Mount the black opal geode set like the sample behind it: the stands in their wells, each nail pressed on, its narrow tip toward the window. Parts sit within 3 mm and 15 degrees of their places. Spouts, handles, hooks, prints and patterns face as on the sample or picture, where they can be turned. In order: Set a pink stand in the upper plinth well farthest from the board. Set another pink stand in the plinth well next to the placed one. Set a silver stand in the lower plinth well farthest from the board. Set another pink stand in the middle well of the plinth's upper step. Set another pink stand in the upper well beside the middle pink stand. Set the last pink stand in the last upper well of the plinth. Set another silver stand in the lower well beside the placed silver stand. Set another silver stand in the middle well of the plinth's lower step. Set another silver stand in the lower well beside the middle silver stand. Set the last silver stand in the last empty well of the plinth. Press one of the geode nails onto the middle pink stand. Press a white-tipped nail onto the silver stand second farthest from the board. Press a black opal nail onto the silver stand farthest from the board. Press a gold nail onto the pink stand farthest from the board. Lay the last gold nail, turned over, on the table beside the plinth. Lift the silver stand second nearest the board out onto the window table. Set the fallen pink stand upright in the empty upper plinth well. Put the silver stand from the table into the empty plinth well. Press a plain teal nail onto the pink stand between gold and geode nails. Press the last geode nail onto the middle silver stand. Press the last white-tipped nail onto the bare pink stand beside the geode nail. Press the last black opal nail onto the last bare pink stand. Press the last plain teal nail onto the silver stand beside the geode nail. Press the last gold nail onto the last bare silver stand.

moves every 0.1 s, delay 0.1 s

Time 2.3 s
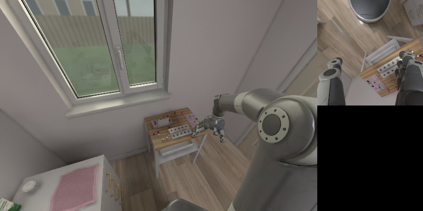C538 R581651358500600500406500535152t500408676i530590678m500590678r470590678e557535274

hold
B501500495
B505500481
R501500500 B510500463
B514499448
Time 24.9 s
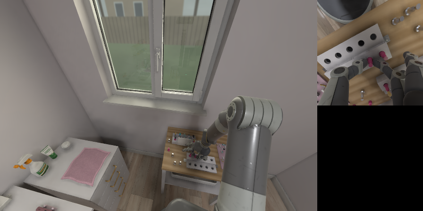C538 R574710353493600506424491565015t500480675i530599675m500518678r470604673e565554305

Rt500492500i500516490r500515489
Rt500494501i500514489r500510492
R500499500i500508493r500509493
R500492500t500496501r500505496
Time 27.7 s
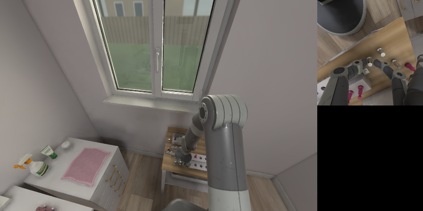C538 R542715343496600504429494570013t500481676i530625657m500518678r470625657e544553307

Rt500505500m500496500
Rt500502500m500499500
Rt500503498i500498502m500495498r500498501
R501499500t500506497i500493506m500489496r500493506
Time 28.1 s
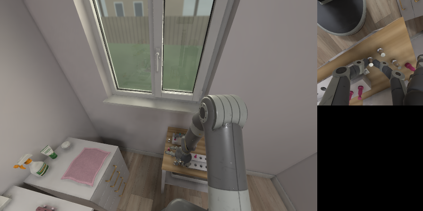C538 R542715343496600504429494570010t500484676i530625657m500517678r470625657e544553307

R502491500t500509496m500485494r500493506
R505482499501499501500i500492506r500492506e500487485
R519478497503498503500t500510496i500492506m500485494r500492506e515484480
R534481495504497504500i500492506r500492506e533486480
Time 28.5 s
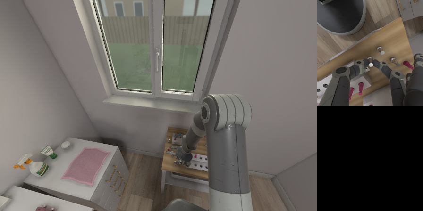C538 R546709343494600506428491569007t500485675i530616664m500515677r470615665e547549301

R540491495505496505500t500511496i500492505m500483493r500492505e543493486
R538500495505496506500t500512495i500492505m500481492r500492505e545500493
R527505496503497504500i500492505r500492505e537504497
R514507498t500513495i500492505r500492505e523506500
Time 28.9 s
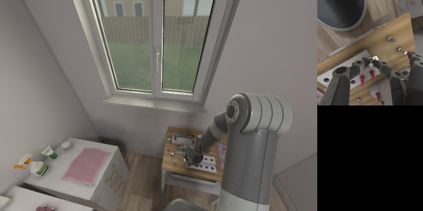C538 R560707341487598512426482565006t500485675i530607670m500514677r470607670e564548297

R504505500501499501500i500492505r500492505e511505502
Re504502501
R500500500500500500500
hold
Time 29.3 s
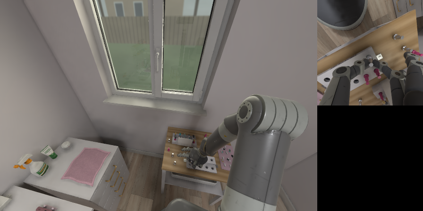C538 R562709341485598513425481564006t500485675i530599675m500515677r470599675e567549297

hold
hold
R500500500
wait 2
R501506500501500502500
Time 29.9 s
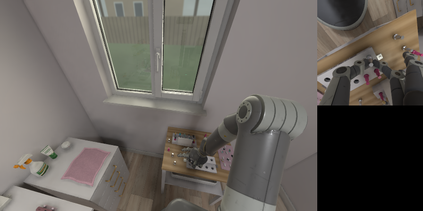C538 R562709341485598512425481564006t500485675i530598675m500515677r470598676e567549298

R502510501503500503500
R503508501
R501504500501500501500
R500502499
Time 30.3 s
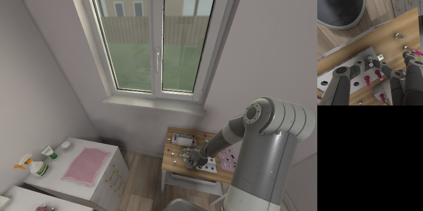C538 R562712341483597515426477563006t500485675i530598675m500515677r470598676e574552298

R502502498499500499500
R500504500497500497500
R496505503495500494500e466502516
R496505503495500494500
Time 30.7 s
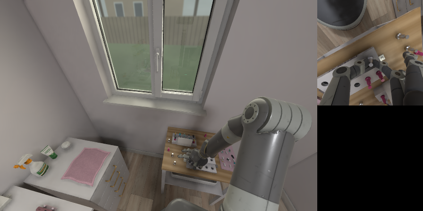C538 R562714341487598511425483564006t500485675i530598675m500515677r470598676e568552302

hold
hold
hold
Rt500511495
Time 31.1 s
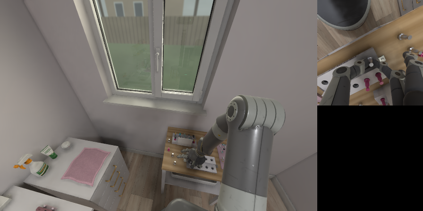C538 R562714342489599509425486564006t500486675i530598675m500515677r470598676e563552303

Rt500505498m500491497
Rt500499500m500500501
Rt500498500m500501500
Rt500497500m500502500
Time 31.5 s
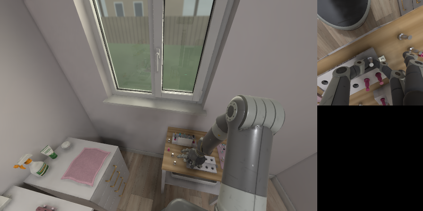C538 R562714342489599509425486564009t500484676i530598675m500517679r470598676e563552303

Rt500496500m500503499
Rt500489500i500509495m500509499r500509495
Rt500485501i500515491m500510500r500515491
Rt500484500i500516490m500507500r500520487
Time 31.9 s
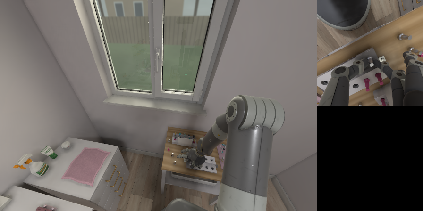C538 R562714342489599509425486564022t500478675i530605672m500523678r470605672e564552303

Rt500486501i500513491r500517487
Rt500489501i500511491r500511491
R501496500t500491501i500510492r500507494
R501489500r500505496
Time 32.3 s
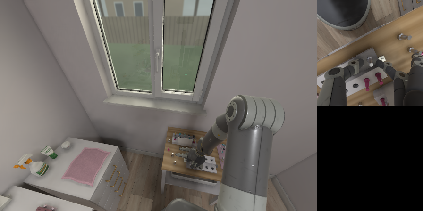C538 R562713342490599509425486564036t500467675i530620661m500526678r470621660e563552303

R499479501t500501501
R497471502t500506500
R489475508t500507500
R478486516499501499500
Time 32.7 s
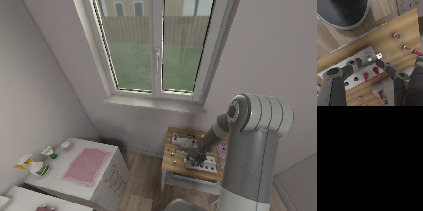C538 R560703344489599509425486564035t500468676i530624657m500526678r470625657e557545296

R467496525498500498500
R459499531498500498500
R455500534498500498500
R455500534499500498500
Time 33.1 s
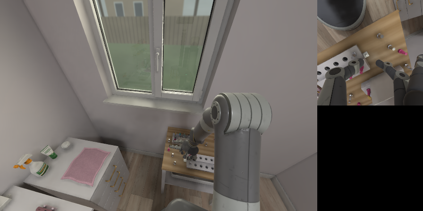C538 R546702354492599507425489565032t500471676i530624657m500526678r470624657e541549301

R455500534499500498500e461515512
R457500533499500498500e463516511
R464504527e472517511
R475510519500500499500e482516512
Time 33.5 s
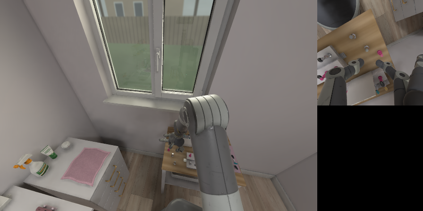C538 R526702369495600504424493565032t500471676i530624657m500526678r470624657e526556306

R486512511500500500500e491513511
R494510504
R499506500
hold
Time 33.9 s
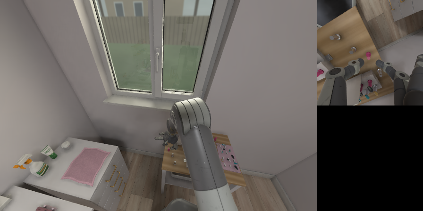C538 R521707372495600504425494565032t500471676i530624657m500526678r470624657e523560309

hold
R501504497t500504500m500496500
R501510495
R500516496t500504500
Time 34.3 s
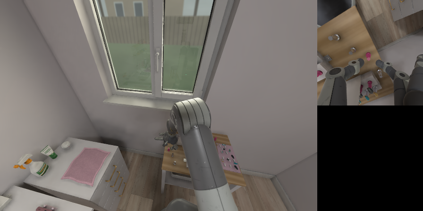C538 R521709372495600504425494565028t500473676i530624657m500524678r470624657e524560310

R500519499t500504500m500496500
R500515500t500504500m500496500
R500508500t500504500m500496500
Rt500504500m500496500
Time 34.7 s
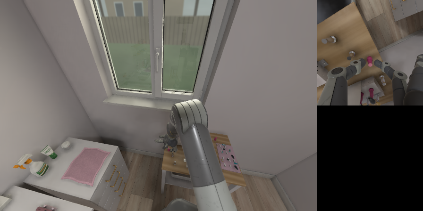C538 R521715371495600504425494565019t500477676i530624657m500520678r470624657e524564314

Rt500504500m500496500
R500500500t500504500m500496500
Rt500504500m500496500
Rt500504500m500496500
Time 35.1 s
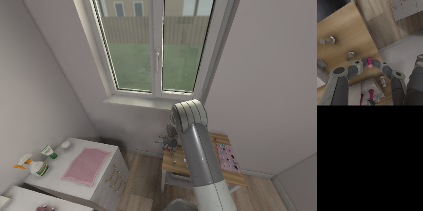C538 R521715371495600504425494565012t500481676i530624657m500516678r470624657e524564314

R500499500t500499500m500501500
R500492500t500504498i500499501m500493497r500498502
R502482499t500509496i500495504m500485493r500494505
R508471495t500513495i500492507m500480491r500493506
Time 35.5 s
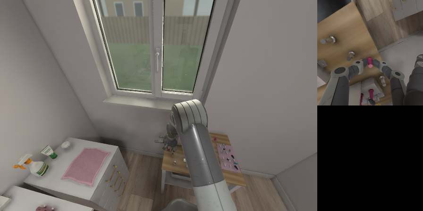C538 R521712371495600504424494565008t500482675i530623658m500514677r470623659e524562311

R516466490i500492506m500482492r500493506
R529474482501500501500i500492506r500492506
R541486475501500502500i500492506r500492506
R548495470501500503500i500492505r500492506e535483486
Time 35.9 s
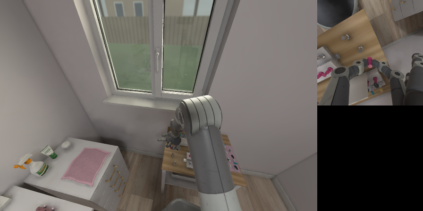C538 R531701365494600506424492565007t500483675i530614665m500513677r470615665e534551303

R550499469502500503500i500492505r500492505
R550500468502500502500i500493505
R551500469501500502500i500492505r500497502
R549500470501500502500i500494503r500496502
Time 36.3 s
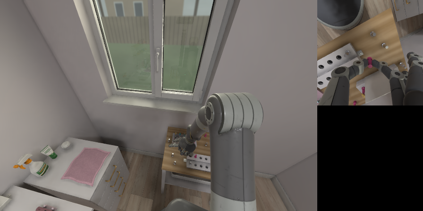C538 R552700352490599509425487565007t500483675i530606671m500513677r470605671e551546297

R548500470501500502500i500500499r500496502
R548500472501500502500i500500499r500497501
R547501476501501502500i500497501r500497501
R539503492501501502500i500494503r500496502
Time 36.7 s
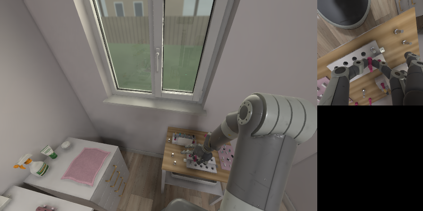C538 R576700338487598511425482564007t500483675i530601673m500513677r470602673e568544290

R528505510501500501500i500493503r500495502e516509507
R517507526r500495502e506513518
R509508535e501515523
R504508527e500513518
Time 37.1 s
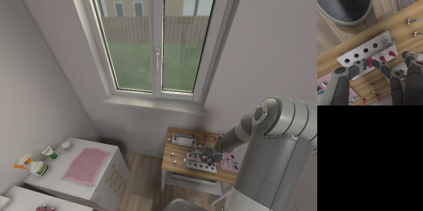C538 R585703347485598512426481564007t500483675i530594676m500513677r470596676e573549296

R501506513e500507510
R500503503e500503503
hold
hold
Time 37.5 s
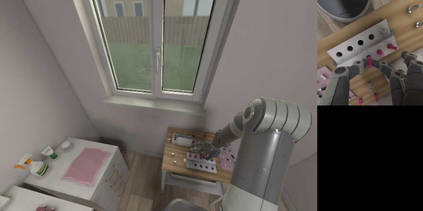C538 R585705351486598512426481564007t500483675i530594676m500513677r470595676e573551298

hold
hold
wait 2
R499504501
R498508501501500501500
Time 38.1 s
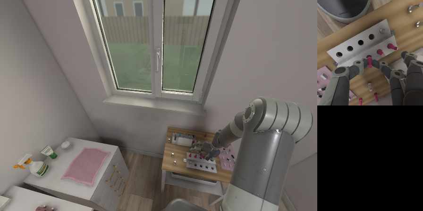C538 R585705351486598512426481564007t500483675i530594676m500513677r470595676e573552299

R499508500
R500505499
R501503499
R501502499499500499500
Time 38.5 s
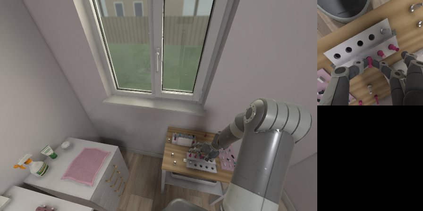C538 R584708351485598513426480564007t500483675i530594676m500513677r470595676e576553300

R500504501496500496500
R496506503494500493500
R496504503496500494500
R499501501
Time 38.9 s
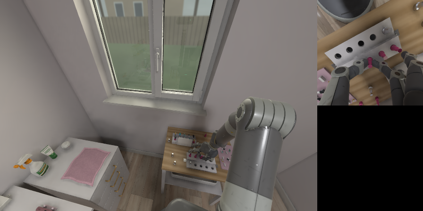C538 R584710351491599507425489565007t500483675i530594676m500513677r470595676e567554304

hold
hold
Rt500509497m500487495r500499500
Rt500503499m500495499
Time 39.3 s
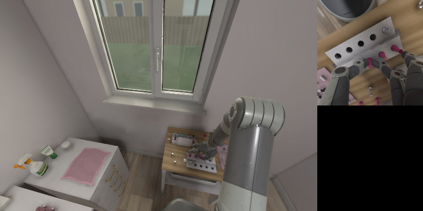C538 R584710351492599507425490565007t500483675i530594676m500514677r470595676e567554305

Rt500499500m500501500r500501500
Rt500498500m500502500r500501500
Rt500496500m500503499
Rt500495500m500504500
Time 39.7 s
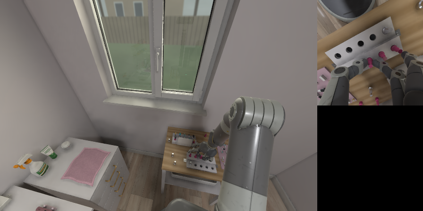C538 R584710351492599507425490565013t500481675i530594676m500517677r470596676e567554305

Rt500490500i500514493m500510500r500514492
Ri500517491r500517491
Ri500521488r500517490
Rt500495501i500518488m500503501r500515489
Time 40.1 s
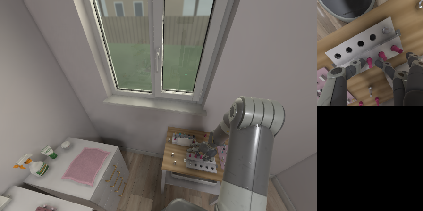C538 R584710351492599507425490565029t500473675i530610668m500525677r470611668e567554305

R500499500i500513490r500512490
R500492500t500497501i500508493r500510492
R500482500
R500469500t500501500r500503498
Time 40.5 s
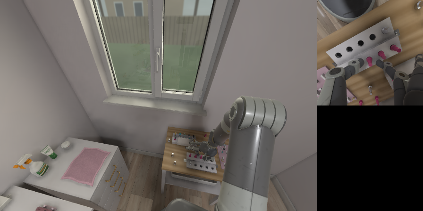C538 R584704351492599507425489565033t500470676i530623658m500527678r470624657e565552302

R501463503t500501500
R507472512499498500500i500501499e490491492
R514485524499496500500e497504507
R521495538499495500500
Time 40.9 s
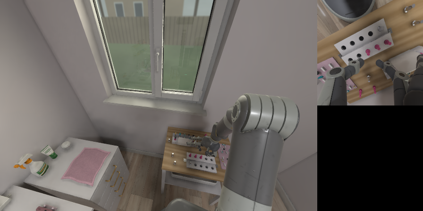C538 R588694359492599506422490562032t500471676i530624657m500527678r470625657e562548298

R526499547499494499500
R529500551499493499500
R529500551499493499500
R528500551500493499500
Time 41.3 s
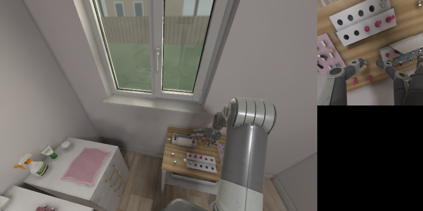C538 R599694378493600503417492555032t500471676i530625657m500527678r470625657e568560310

R528500551501493499500
R528501550501493499500e513540526
R526501547501493498500
R520504539501494498500
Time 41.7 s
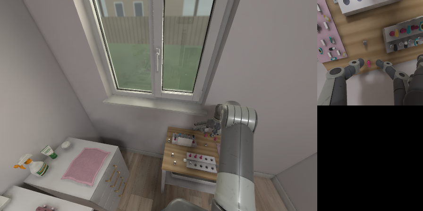C538 R611694399494600502411493545032t500471676i530625657m500527678r470625657e574578322

R516509530501496499500
R509520518
R502531508
R499527502
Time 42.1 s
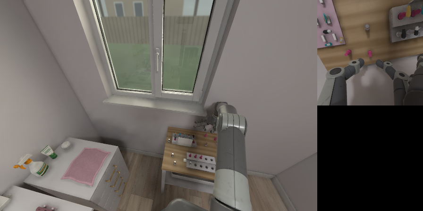C538 R615703408494600502409494542032t500471676i530625657m500527678r470625657e578592327

R499515501
R500505500
hold
R500500500
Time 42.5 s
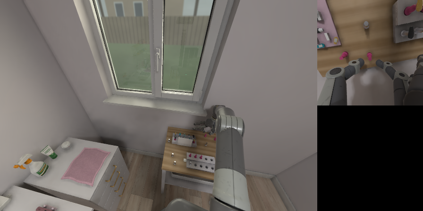C538 R615707408494600503410494542032t500471676i530625657m500527678r470625657e578594328

hold
Rt500503500m500497500
R499503500t500505500m500494500
R499508499t500505500
R499515499t500505500m500494500
R500519500t500505500m500494500
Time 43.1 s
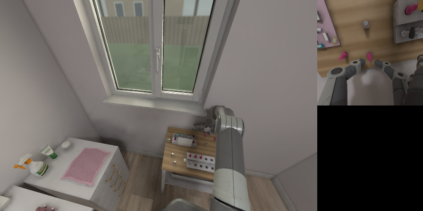C538 R615709408494600503410494542023t500475676i530625657m500522678r470625657e578596328

R500516500t500505500m500494500
R500509500t500505500m500494500
R500503500t500505500m500494500
R500501500t500505500m500494500
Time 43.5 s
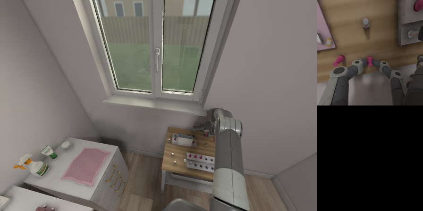C538 R615715408494600503410494542011t500480676i530625657m500515679r470625657e579599329

Rt500502499m500496498
Rt500506497i500496504m500489494r500497502
Rt500511495i500493506m500481491r500493506
R500499500t500513494i500493506m500479490r500492506
